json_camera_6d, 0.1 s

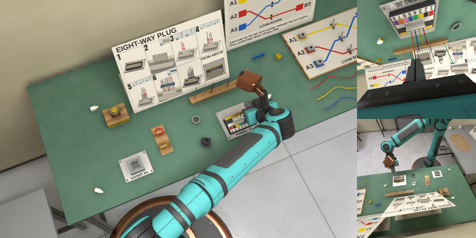R 252 -54 1364, -27 -31 91, -92 36 -15, 1. Camera 1392, 0 -37 -93
{"arm": {"position": [0.252, -0.054, 1.364], "rotation": [0.281, 0.878, 0.386, -0.922, 0.359, -0.146], "gripper": 0.001}}

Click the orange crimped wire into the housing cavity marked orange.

{"arm": {"position": [0.252, -0.051, 1.371], "rotation": [0.284, 0.880, 0.381, -0.922, 0.360, -0.144], "gripper": 0.000}}
